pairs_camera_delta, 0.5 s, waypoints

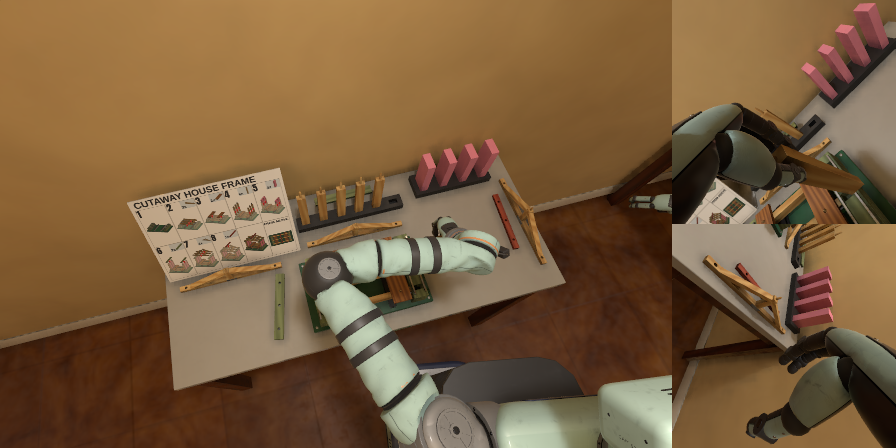R 873 -47 1086, 13 5 99, -96 -24 14, 61, tips 13 3 104, 18 76 105, 3 76 105. L 257 39 935, 2 41 91, 25 88 -40, 9, tips 12 -29 106, 18 -50 105, 3 -50 106. Base. Camera 1175, -2 -42 -91

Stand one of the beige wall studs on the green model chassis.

R: position x=+0 y=+0 z=+0 thumb thumb_x=+0 thumb_y=+0 thumb_z=+0 index index_x=+0 index_y=+0 index_z=+0 middle middle_x=+0 middle_y=+0 middle_z=+0 | L: position x=-19 y=+60 z=+12 rotation rx=-0.5 ry=-0.2 rz=-0.1 grip=-9 thumb thumb_x=+0 thumb_y=-16 thumb_z=-5 index index_x=-1 index_y=+9 index_z=-3 middle middle_x=+1 middle_y=+7 middle_z=-3 | base forward=+0 left=+0 turn_left=+0.0
